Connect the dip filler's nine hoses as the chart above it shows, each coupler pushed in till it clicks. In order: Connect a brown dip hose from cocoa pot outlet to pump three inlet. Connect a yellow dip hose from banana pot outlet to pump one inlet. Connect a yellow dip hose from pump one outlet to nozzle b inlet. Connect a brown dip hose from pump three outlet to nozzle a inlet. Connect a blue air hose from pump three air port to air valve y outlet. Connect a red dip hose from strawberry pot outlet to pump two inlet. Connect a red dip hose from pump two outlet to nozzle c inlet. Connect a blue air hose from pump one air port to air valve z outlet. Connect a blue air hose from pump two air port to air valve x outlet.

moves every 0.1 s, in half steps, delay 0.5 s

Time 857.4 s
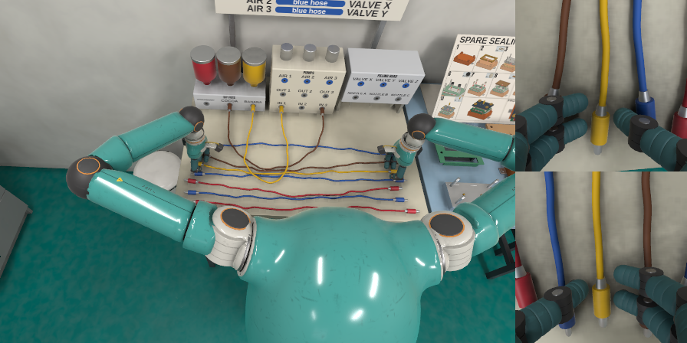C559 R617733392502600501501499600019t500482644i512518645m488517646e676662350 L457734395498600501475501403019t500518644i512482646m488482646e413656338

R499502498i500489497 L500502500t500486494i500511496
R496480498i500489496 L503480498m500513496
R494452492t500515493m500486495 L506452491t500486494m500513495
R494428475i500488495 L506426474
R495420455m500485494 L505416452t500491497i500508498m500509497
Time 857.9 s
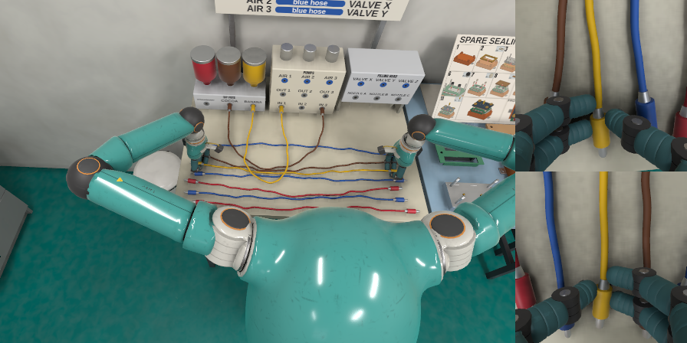C559 R618734393502600502501498600007t500489643i512512644m488513645e676661350 L457735396498600501474501404007t500511643i512488644m488486645e413656339

R494420440 L502416437t500491496m500510496
R495424437500498500500 L505422435500502500500t500488495i500510496m500512496
R494430450499488498500 L516428450500512500500t500485493i500513495m500514495
R495442476497476500500 L531438475498522501500t500484492i500514494m500515494
R495462511497468500500 L541460510498528501500
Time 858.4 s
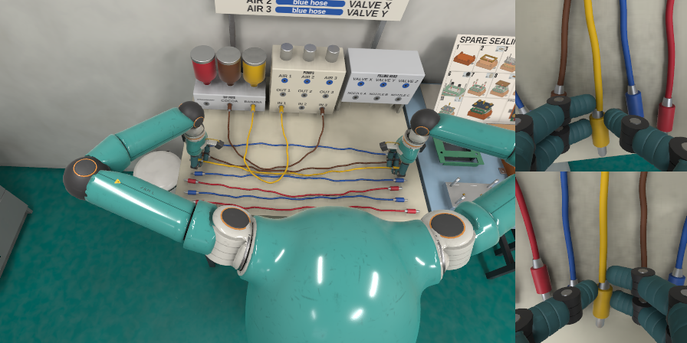C559 R616723389502600501502499600007t500489643i512512645m488514646e677656346 L458723392498600501474501403007t500511643i512488645m488486646e413651332

R497480537498466501500 L547480535497532500500
R495492548500464500500 L550490546497532500500t500488495i500511496m500513495
R498494548500462500500e485500530 L551492547500532500500t500490496i500509497m500511496
R498494548500462500500 L550494546501534502500
R496492550502462499500 L548494547500534500500
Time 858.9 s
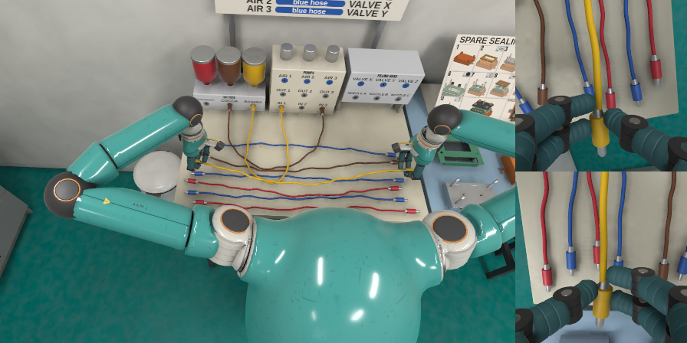C559 R615705377503600502492498600006t500489643i512512645m488513646e679650340 L462705380497600502466501406006t500511643i512488646m488486646e412646324

R496494550500462500500 L549494548500534500500
R496494550500462500500 L549492548502532499500
R496496550502464499500 L554496548500532500500e541510564
R497498551502464499500 L555500549501534502500
R497500554500462500500 L559502551501534502500
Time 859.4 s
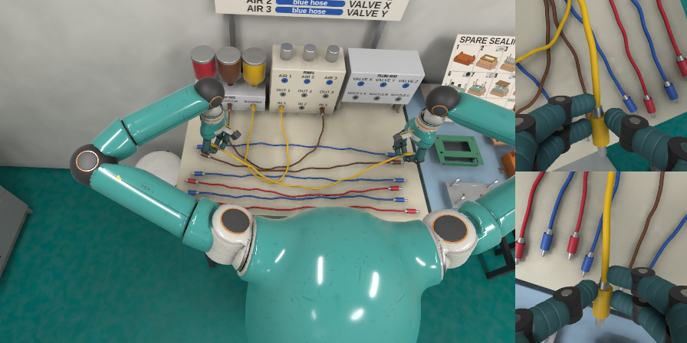C559 R614702389502600502460499592007t500489643i512512645m488513646e675650348 L475701391498600502440500420007t500511644i512488646m488486646e417652345

R495504555501462502500 L560504553500532500500
R495506558503462500500 L562504552500532500500
R495506558502462499500 L563506553502534499500
R495506558500464500500 L563506553502534499500
R496506557500464500500e475504527 L563506553503534500500t500487494i500511495m500513495
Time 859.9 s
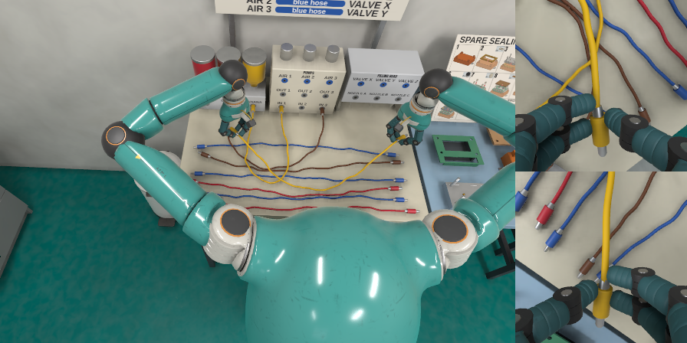C559 R613701404502600503428500570007t500489643i512512645m488513646e670654358 L490701406498600502416500446007t500511644i512488646m488486646e431656367

R496506557502462499500 L563506553503534500500t500485493i500512494m500514494
R495506558502462499500 L561508555500532500500t500483492i500514494m500516494
R495512558502462499500 L558514554500532500500
R496516557503464500500 L553520553503532500500
R497524551503466500500 L540530550503530500500
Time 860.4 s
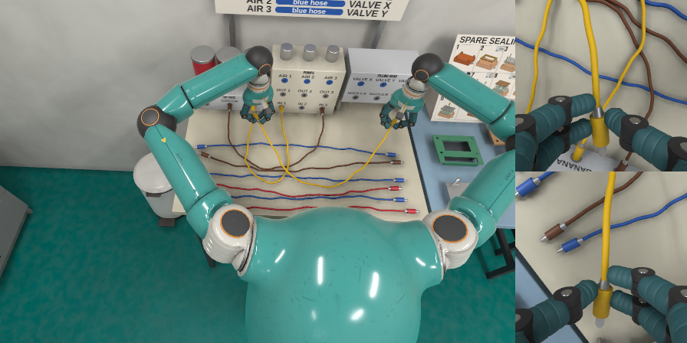C559 R612702418501600503410499544007t500489643i512512645m488513646e664657365 L505702419499600502404500471007t500511644i512488646m488486646e444659379

R500532544500470500500 L529536543502526499500i500515494m500517493
R498532536500478500500 L517536534502520499500
R499524526502484499500 L511530526502514499500i500514494m500516493
R501512512 L505516514501508502500t500489495i500510495m500512495
hold
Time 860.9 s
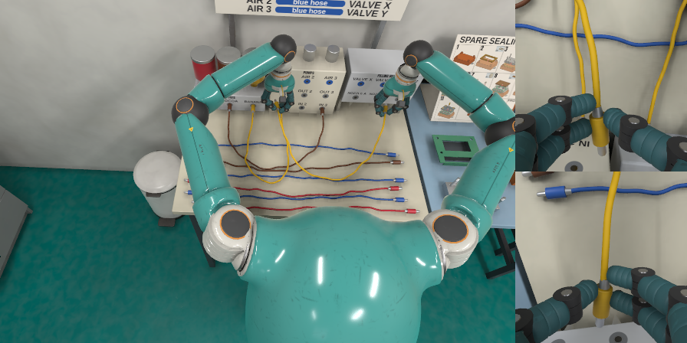C559 R610705433500600504401500511007t500489643i512512645m488513646e656659373 L521705434500600502400500501006t500510643i512488646m488486647e462662389

R500500500
Li500510496
R498500501500496500500t500518491i500486494m500483493 L500500503502500499500t500487494i500512495m500514495
R499500506503490500500i500485494m500482493 L498496511503498498500t500486493m500514494
R500500510504488499500 L497494517504498499500
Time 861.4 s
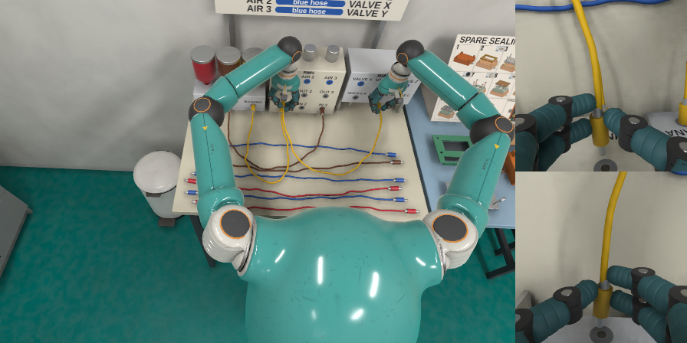C559 R610712441500600504400500492007t500489643i512512645m488513646e651663377 L525713442500600502402500518006t500510644i512488646m488486647e471665391

R499500513503492500500t500518490i500484493m500482492 L499496516
R500500514 L500500514
R500498514 L500500514
R500498514 L502500513
L501500509
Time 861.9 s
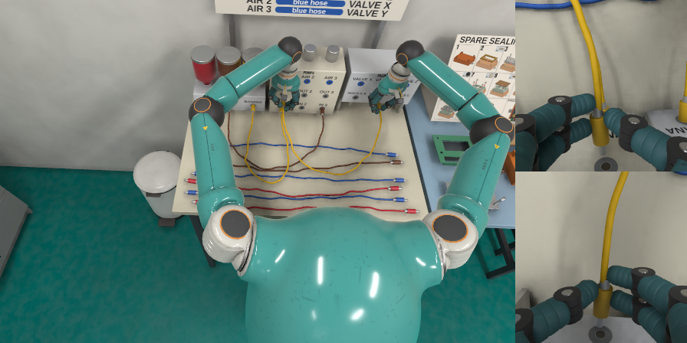C559 R610712442500600505401500489006t500490643i512512645m488513646e651663377 L525713443500600504402500518007t500511644i512488646m488486647e470665391

Lt500484492i500514494m500516493
Lt500482491i500516493m500518492
Lt500480489i500518492m500520491
R499500508t500522488i500481491m500479490 L500500507t500476486i500521490m500522489
R500500520503500500500i500480491m500478490 L500500517504500499500t500475486m500523489
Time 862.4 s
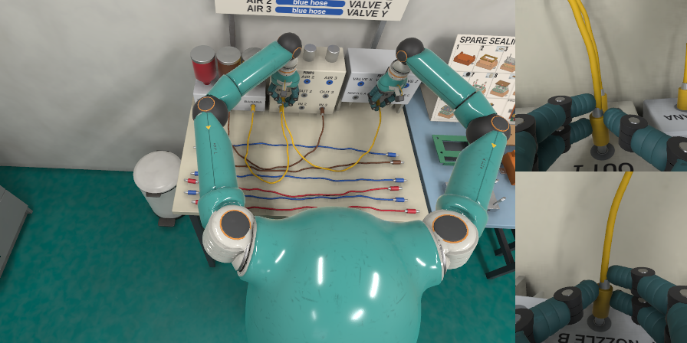C559 R610711445499600506401500486006t500490643i512512646m488513646e649663379 L525713447500600505402499517007t500511644i512488646m488486647e473665392

R500502524t500523487 L500498527507500500500i500522490e508490501
R500500524504500499500i500480490 L500498524t500476486
R500500524 L501500522
L500504517
R499502513 L501502512
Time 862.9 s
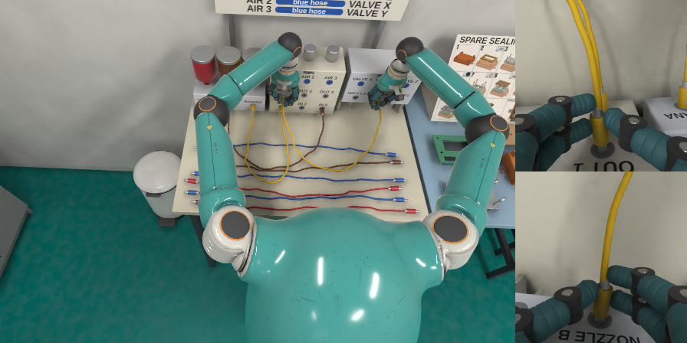C559 R610711446499600506401500486006t500490643i512512646m488513646e649663379 L525713448500600505402499517006t500510643i512488646m488487646e474665392

R499502506 L501502504
R500502500501500502500 L500502497
R499502498 L500502497
L500502497
Lt500481490i500517492m500519492
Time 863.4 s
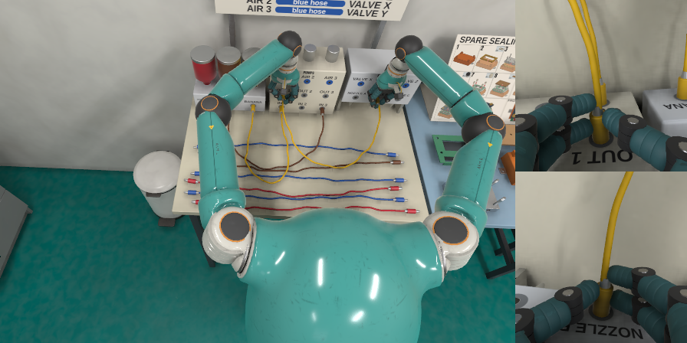C559 R610711447500600507401501486006t500490642i512513646m488513646e647664380 L525712450500600507402499518005t500510643i512488646m488487646e475664392

Lt500483491i500515492m500518492
Rt500522488i500481491 L500502500497500500500i500515493m500517493
R500500500t500512494i500489495m500488494 Lt500492496i500507496m500509496
Rt500495501i500503500m500502499 Lt500506500i500495499m500497499
Rt500486503i500511501m500510500 L500500500t500514502i500489500m500490500
R500492497t500485503i500511501m500511501e502490499 L499492496t500515502i500488500m500489500
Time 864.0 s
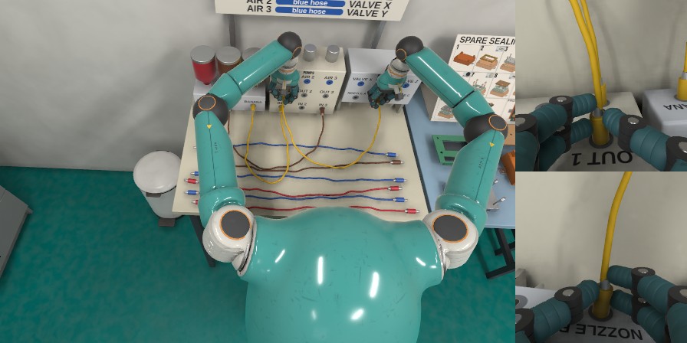C559 R610711447499600507401500486006t500490643i512512645m488513646e648663380 L525712449500600508402499517005t500510643i512488646m488487647e473664392

R501466484500502500500t500487503i500510501m500510501e510476490 L497464485500498500500t500512502i500491501
R502446472500508500500t500495500i500504500m500504500 L490444473502494499500t500505501i500496501m500496501
R504454458500520500500t500499500i500501500 L473452458502482499500t500501500m500499500
R508478453498532501500m500499500 L457476450497472500500t500499500
R510496456498538501500t500501500 L449494453497468500500m500501500
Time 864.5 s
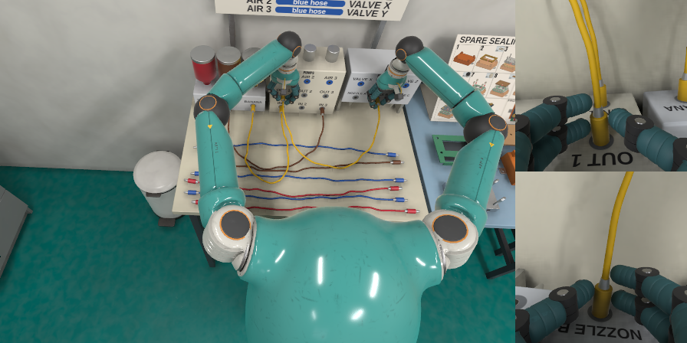C559 R610711447499600507401500486018t500483644i512518646m488518646e648663379 L525712449500600506402499517019t500518644i512482646m488482646e474664392

R508504460498538501500 L451502459499468498500
R508508463498538501500 L450506462497468500500e444498476
R508508463498538501500 L450506462497468500500
R509508464498538501500 L450510462497468500500
R509508464498540501500 L452512463499466498500
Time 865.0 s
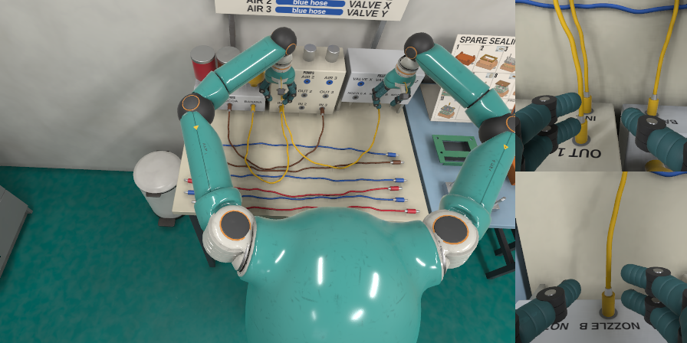C559 R612702438500600507400500503032t500475646i512524647m488524646e653658375 L519703440500600507400500502032t500525645i512476647m488476647e465660389

R509508464498538501500 L452510463499468498500
R509508464498538501500 L450510464497468500500
R509508464498538501500 L450510464497468500500
R509508464498538501500 L452510463499468498500
R510512466498538501500e518492477 L452512463499468498500
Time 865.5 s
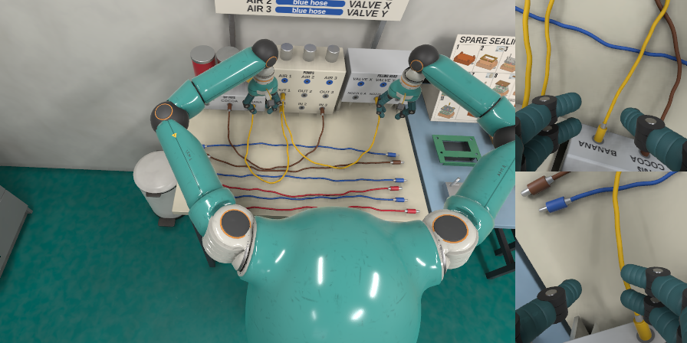C559 R614704427502600506409499542031t500475645i512524647m488523647e662658368 L504705428498600506405501469031t500525645i512476647m488477647e446661381

R508514467498540501500 L451514466499468498500
R508518470498538501500 L451520469497468500500
R511522470498538501500 L450524472497466500500e461492456
R510528473498538501500 L451528473499468498500
R509530474498538501500 L451530473499468498500
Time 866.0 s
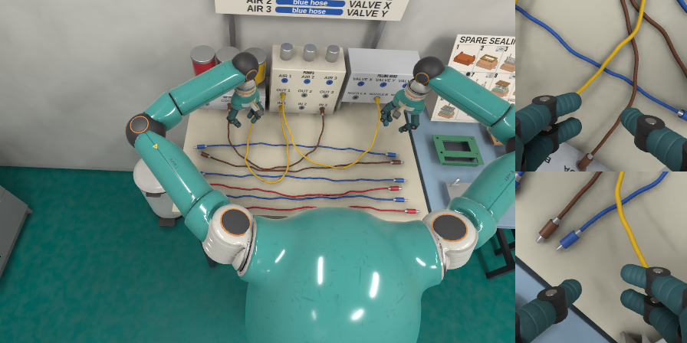C559 R617707417503600505429499571031t500475645i512524647m488523647e667657362 L491708418498600505418501442031t500525645i512476647m488477647e433661371

R509534474498538501500 L451534476499468498500
R508534477500538500500 L452536478499468498500
R508536477500540500500 L451536476499468498500
R508536477500538503500 L451536476499468498500
R510536476498538501500 L452536478499468498500
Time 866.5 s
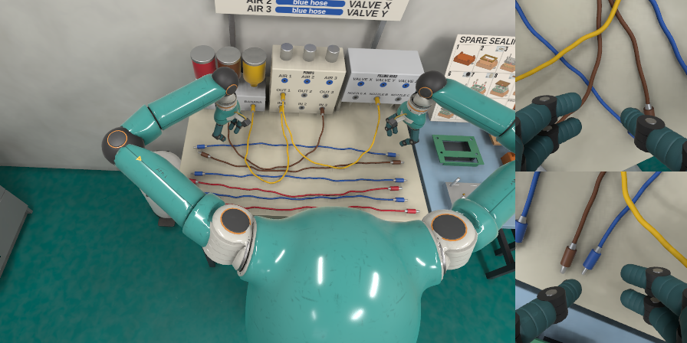C559 R619712410503600503455499590031t500475645i512524647m488523647e671658358 L479713410497600504437501422031t500525645i512476647m488477647e425660361

R508530480498534501500 L459530480499472498500
R505516489 L475518489500484500500
R502506496500506500500
hold
R500500500
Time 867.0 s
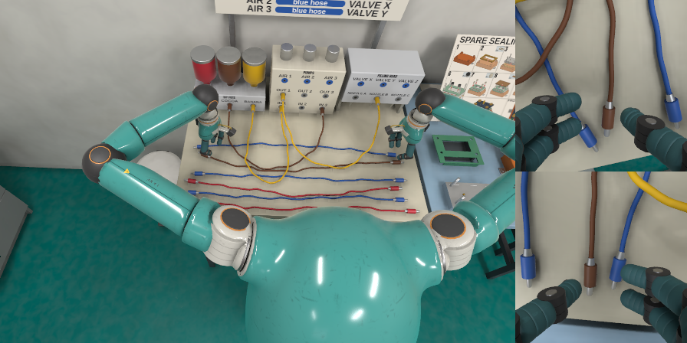C559 R621723403503600501494499600031t500475645i512524647m488523647e675660352 L465724403498600502466501406031t500525645i512476647m488477647e416659347

R498504501500498500500t500505500i500495500m500495500 L502504503498504501500t500495500i500506500m500506500
R497522500500494500500 L503522510498518501500
R497540500500490500500t500505500i500495500m500495500 L503540518500526500500t500495500i500506500
R497546500t500501500i500499500m500499500e497514507 L501546512500518500500t500497499i500503499m500503499
R497540500t500507497i500495498m500494498e500506503 L501540504t500499500i500502500m500501500
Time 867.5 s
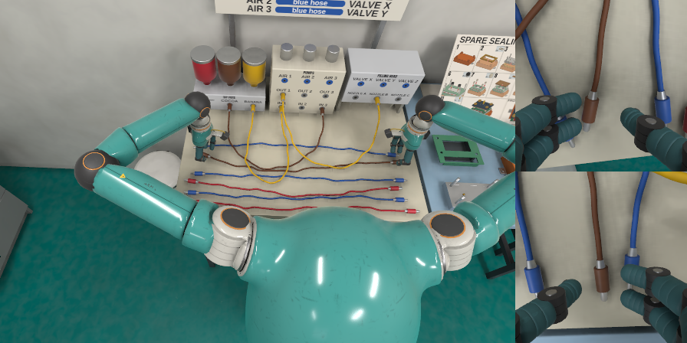C559 R622725402503600501502499600031t500475645i512524647m488523647e675661351 L462726402498600502473501404031t500525645i512476647m488477647e415658344

R500522500t500514495i500489497m500489497e498506504 L500522500t500496499i500504499m500504499
Rt500518493i500486496m500486495 Lt500492498i500507498m500507498
Ri500489497 Lt500488496i500510497m500510497
Rt500506498i500495499m500493498 L501512502
Rt500506498
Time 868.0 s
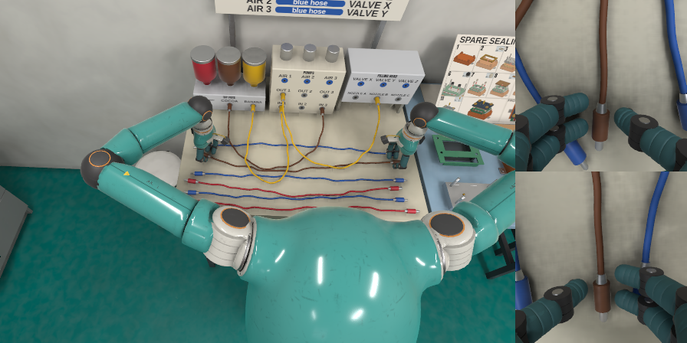C559 R621733402503600501497499600020t500481645i512518646m488518646e675663353 L462734404498600501460500408019t500518645i512483646m488483646e416662347

Rt500513495i500490497m500488496 Lt500487495i500510497m500511496
R499504498t500514493i500489496m500487495 L502506499t500485494i500511496m500513495
R498484497t500515493 L503484498t500484493i500511496
R494456492m500486495 L506456491i500512495
R493432470 L505430469m500514495e496458473
R492424444 L504422443
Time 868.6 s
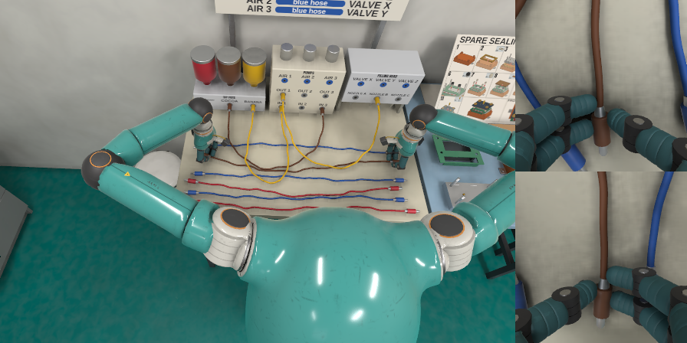C559 R621734402503600502497498600008t500488643i512512644m488514645e675663353 L462735404498600502460500408008t500513643i512488645m488487645e416663347

R494428423 L501426423t500487494i500511496m500513495
R496434415 L503432414t500489496i500509497m500511496
R494434413498496501500 L508430415500504500500t500487494i500511496m500512495
R493438424498490501500 L519432427500508497500t500485493i500512495m500514494
R486452466501478502500 L542450465500516497500t500483492i500513494m500515494
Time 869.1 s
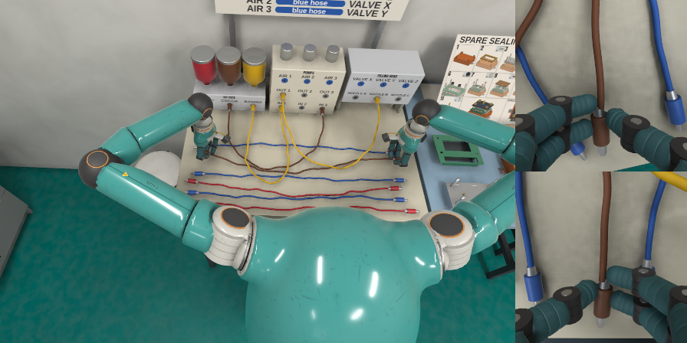C559 R620723398503600501498499600007t500489643i512512645m488514645e677658348 L463724400498600502460501408007t500512643i512489645m488487646e414656342

R481470511502468503500 L563468509500524497500
R479486542502462503500 L574484538499530496500
R480492551502462503500 L576490549501530494500t500489496i500509497m500511496
R480492551502462503500 L576492549504530495500
R479492550504462502500 L577492546505530497500e541522589
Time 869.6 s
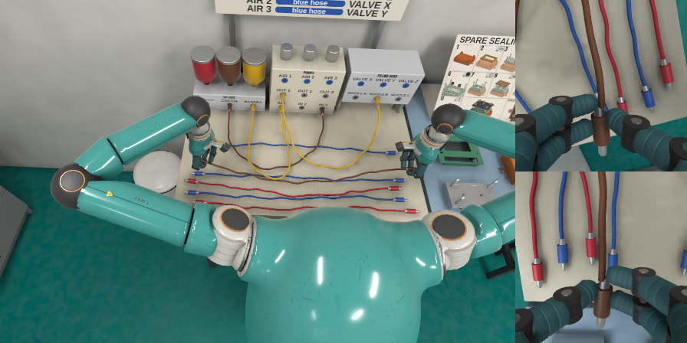C559 R618706377502600503492498600007t500489643i512512645m488514645e680649336 L466706380498600503456502410007t500512643i512489645m488487646e413647328

R480492551505460504500 L575492547504530495500i500510496e547514580
R480494551505460504500e483502532 L575494550504530495500
R480494551505462504500 L578494550504530495500
R478496552505462504500 L582496550505528497500
R478500555504462502500 L586500552505528497500t500487494i500511495m500513495
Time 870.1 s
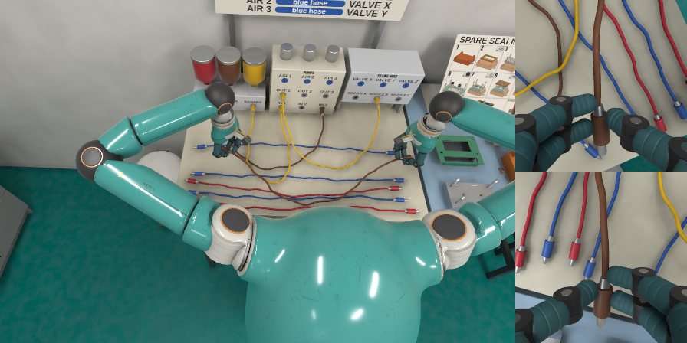C559 R613702386499600505462495592007t500489643i512512645m488514645e677651345 L484702389503600505436505423007t500512644i512489646m488487646e418653349

R476504556504462502500 L590502554504530495500
R475506557505462504500 L594504556505530494500t500485493i500512495m500514495
R475506557505462504500 L596506555505528494500t500483492i500514494m500516494
R475506557505462504500 L597506553505528494500t500482491m500516493
R474506556505462504500 L597506556504530495500i500515494m500517493
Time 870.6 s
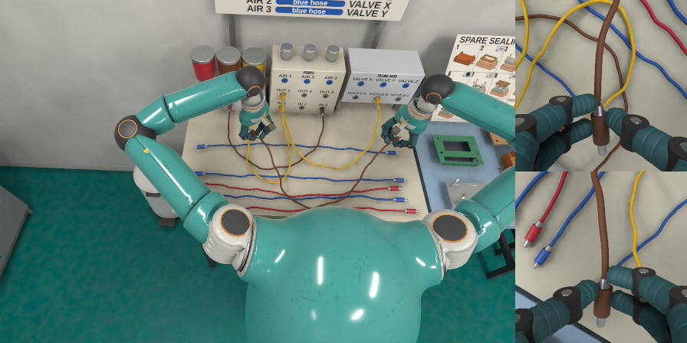C559 R607700402493599507429490570007t500489643i512512645m488514645e671654357 L507700404508599506416510446007t500512644i512489646m488487646e437659374

R475508557507462503500 L595508557505530497500e589502532
R475508557507462503500 L594508556507528495500e593498527
R475510557505462504500 L592510557507528495500e593504520
R477514558505462504500 L585516557505528494500e595508516
R482522554504466502500 L567526553504526495500
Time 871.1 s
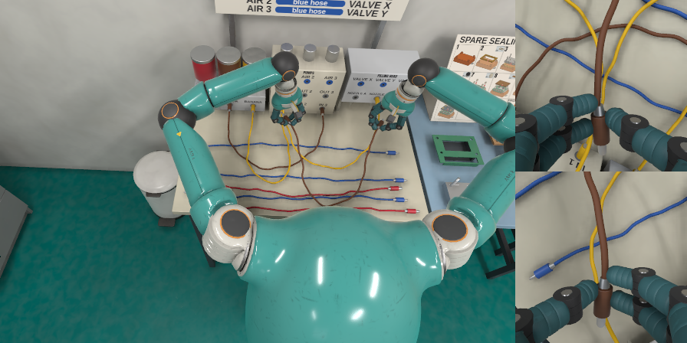C559 R600702416488599507411486544007t500489643i512512645m488514645e664658366 L530702417514599506406516468006t500512644i512489646m488487647e455662386

R487530547504470502500 L545536546505524497500
R492532537504476502500 L528538539505518497500
R497528530504482502500 L517532530505514497500
R499516516503490500500 L507518517t500484492i500513494m500515493
Lt500488495i500510496m500512495
